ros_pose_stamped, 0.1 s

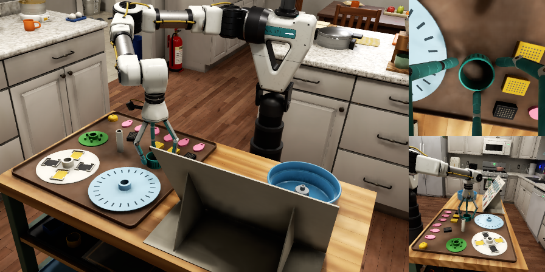R 532 -246 32, 0 0 -100, -93 37 0, 71, tips 0 -42 199, 36 21 199, -36 21 200. Base. Camera 1444 299 728, -80 -33 -50, -41 91 5
pose: {position: {x: 0.5324, y: -0.2462, z: 0.0322}, orientation: {x: 0.559, y: -0.829, z: 0.001, w: 0.000}}
gripper: {position: 0.0710}
thumb: {thumb_x: 0.0000, thumb_y: -0.0418, thumb_z: 0.1994}
index: {index_x: 0.0363, index_y: 0.0212, index_z: 0.1994}
middle: {middle_x: -0.0363, middle_y: 0.0210, middle_z: 0.1996}
base: {forward: 0.0000, left: 0.0000, turn_left: 0.000}

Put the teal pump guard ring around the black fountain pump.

pose: {position: {x: 0.5329, y: -0.2466, z: 0.0321}, orientation: {x: 0.559, y: -0.829, z: 0.001, w: 0.000}}
gripper: {position: 0.0580}
thumb: {thumb_x: 0.0000, thumb_y: -0.0338, thumb_z: 0.1994}
index: {index_x: 0.0293, index_y: 0.0172, index_z: 0.1994}
middle: {middle_x: -0.0293, middle_y: 0.0170, middle_z: 0.1996}
